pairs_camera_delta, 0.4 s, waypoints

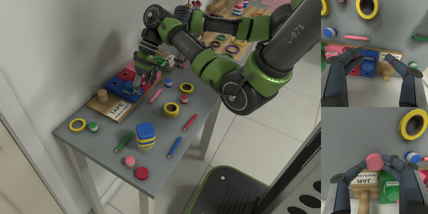R 96 -193 1067, -6 72 69, -45 60 -66, 30, tips 0 -24 145, 12 23 146, -12 22 147. L -57 -75 861, -8 62 78, -49 65 -58, 47, tips 0 33 145, 12 -31 146, -12 -32 146. Base. Camera 689, 3 -69 -72

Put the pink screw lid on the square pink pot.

R: position x=-51 y=-26 z=-58 rotation rx=+1.2 ry=-28.9 rz=-30.7 grip=-15 thumb thumb_x=+0 thumb_y=+18 thumb_z=-6 index index_x=+0 index_y=-15 index_z=-5 middle middle_x=+0 middle_y=-17 middle_z=-6 | L: position x=+2 y=+12 z=-89 rotation rx=+27.8 ry=-28.6 rz=-18.7 grip=+1 thumb thumb_x=+0 thumb_y=+0 thumb_z=+0 index index_x=+0 index_y=+0 index_z=+0 middle middle_x=+0 middle_y=+0 middle_z=+0 | base forward=+0 left=+0 turn_left=+0.0
